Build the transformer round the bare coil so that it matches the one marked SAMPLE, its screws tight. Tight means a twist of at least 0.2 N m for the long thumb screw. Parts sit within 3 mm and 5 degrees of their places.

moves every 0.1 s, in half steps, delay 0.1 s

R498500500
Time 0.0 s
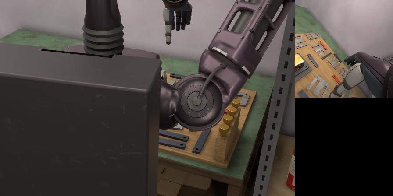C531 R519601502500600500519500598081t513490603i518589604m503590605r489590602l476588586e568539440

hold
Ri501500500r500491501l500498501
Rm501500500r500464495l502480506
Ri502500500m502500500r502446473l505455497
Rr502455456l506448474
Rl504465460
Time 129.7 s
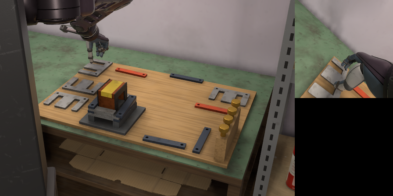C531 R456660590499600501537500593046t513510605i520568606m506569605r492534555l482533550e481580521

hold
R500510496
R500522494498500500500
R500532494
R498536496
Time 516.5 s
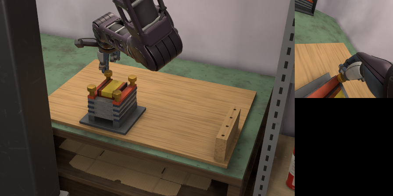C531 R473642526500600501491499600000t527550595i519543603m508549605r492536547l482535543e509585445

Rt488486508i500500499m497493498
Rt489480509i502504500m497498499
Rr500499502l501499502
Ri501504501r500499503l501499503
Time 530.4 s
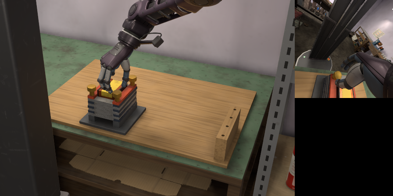C531 R483637494500600500421500439029t513520604i519561605m505562604r492534555l482533549e532559467

R498522498502500500500t500496501i501501501m500500501r500500501l500500501
R498514498
R496508498t499493502
R498502500t500497501i500501500
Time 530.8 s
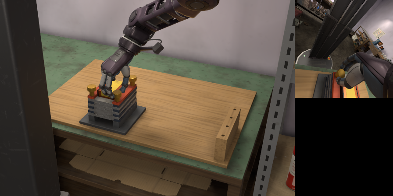C531 R483642494500600501421500439029t513519604i520560606m505561605r492534555l482533550e531560467

Rt500499500
hold
Rt500507500i500494500m500495500
Rt500506500
Ri500494500m500495500
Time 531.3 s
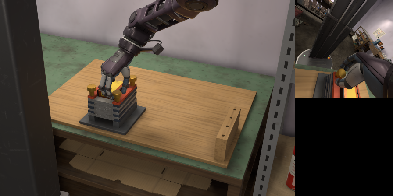C531 R483642494500600501421500439026t513520605i520558606m505559605r492534555l482533550e531560467

Rt500503500i500493500m500495500
Rt500500499i500494500m500495500
Ri500499500m500495500
Rt500508498i499494498m500498499
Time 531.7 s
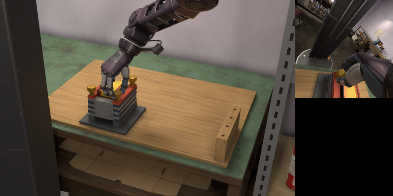C531 R483642494500600501421500439020t513521605i521554606m505554606r492534555l482533550e531560467

Rt502523493i498488496m500492496r500500498l500500498
Rt504534486i497482493m500487493l501500498
Rt503528490i497485495m500489495r500500497
Rt503526490i497484494l501500498
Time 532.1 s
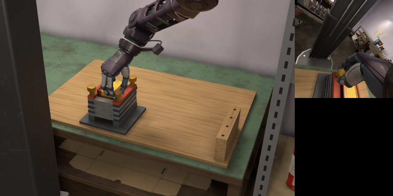C531 R483642494500600501421500439016t513524604i521553606m505553605r492534554l482533549e531560467

Rm499489495r500500498
Rr500500498l500500498
hold
Rr500500498l500500498
R496500498500504500500
R496500498500528500500r500500498l500501498
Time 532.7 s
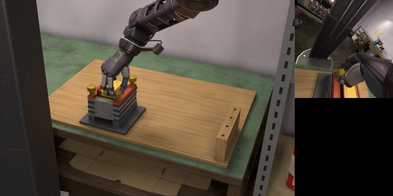C531 R483642494500600501420500440016t512524604i522552606m504553605r492534550l482533545e531560466

R496500498500556500500
R496500498500568502500t505530487i495483493m500487493r500501498l500501498
R496500500500566502500t507533485i495482493m500485493e530494460
R496500500500542500500t510535483i495481492m500484492l500501499
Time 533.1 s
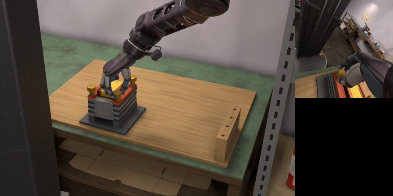C531 R483642494499600500402500479016t508524604i521551606m505553605r492535548l482534543e537560458

R496500502500516500500r499501499
Rt512533485i496483493m499485493
Rt512536482i495482492m498483492
R498500500500504500500t512536482r500501499
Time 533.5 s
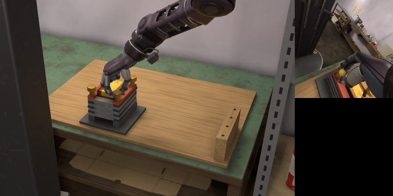C531 R483642494500600500401500486015t509524604i522551606m505553605r491535547l482535543e538560457

R498500500500524500500t512536482
R496500502502540500500t512536482i498480491m500484492
R496500502502530500500
R496500500500512500500
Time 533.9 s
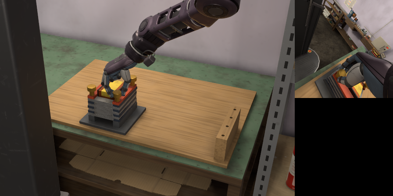C531 R483642495500600501400500506014t511524604i523551606m502550604r492536547l482535543e540559454

R496500498i493480491m503488494
Ri492479490
R494498494500504500500
R494500492500522500500i490478489
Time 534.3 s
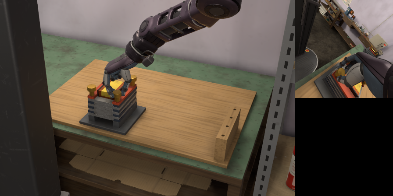C531 R484642495500600501400500508014t513525604i523553606m504549604r492536547l482535543e540559454

R496500492500540500500
R496500492500530500500i499476490
R496500492498512500500
hold
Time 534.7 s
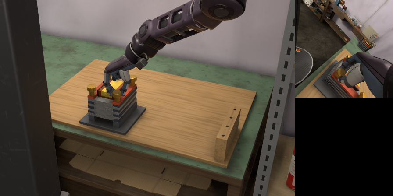C531 R484642495500600501404500528015t510525604i518554606m505550605r492536547l482535543e541559450

hold
R496500492500522500500
R496500492500542500500
R494500492500534500500
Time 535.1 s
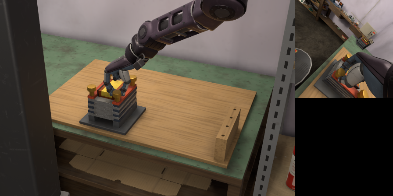C531 R484642495500600501409499542015t508525604i518553606m505550605r492536547l482535543e542559448

hold
Rt515535482m499487492
R496500494
hold
